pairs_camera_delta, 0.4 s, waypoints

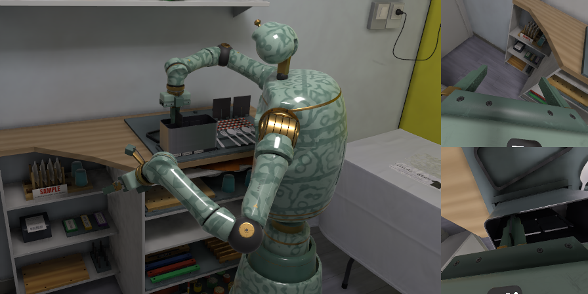R -181 -99 1743, -7 90 42, 88 -14 46, 2. L -301 111 1356, -68 26 69, 62 -30 73, 110. Base. Camera 782, 7 -91 -42

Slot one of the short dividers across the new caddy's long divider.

R: position x=-1 y=+7 z=+3 rotation rx=-0.1 ry=+0.4 rz=+0.0 grip=-2 | L: position x=+0 y=+0 z=+0 | base forward=+0 left=+0 turn_left=+0.0
